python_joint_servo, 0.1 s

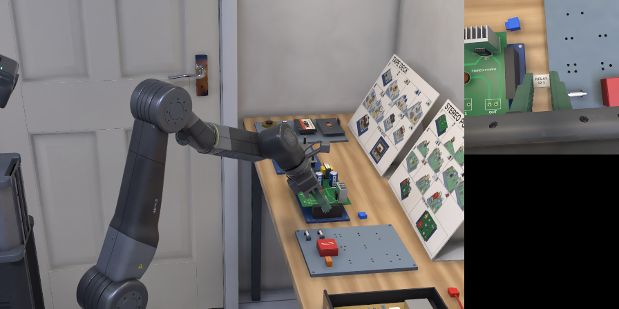R joints -40 29 85 -31 42 -121, 596 279 877, 56 0 -83, 0 -100 0, 20. Torso joints 249. Base. Camera 201 -1219 1728, 9 90 -42, 99 -11 -1
arm.servo_j([-0.691, 0.512, 1.488, -0.544, 0.738, -2.120])
arm.gripper.move(0.020)
torso.move(0.249)
base.move(0.000, 0.000, 0.000)

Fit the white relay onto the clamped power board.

arm.servo_j([-0.785, 0.550, 1.406, -0.554, 0.816, -2.050])
arm.gripper.move(0.000)
